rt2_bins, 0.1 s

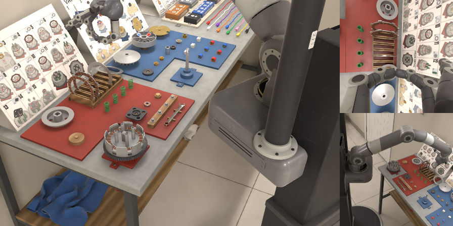R 776 167 187, 10 37 -92, 85 45 28, 0, tips 0 -13 158, 30 112 167, 0 7 160, -30 110 168. Base. Camera -438 689 862, 65 -45 -61, -57 -82 1

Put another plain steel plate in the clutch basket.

0 128 126 128 127 139 107 255 128 128 128 128 128 128 128 128 128 128 128 128 128 128 128
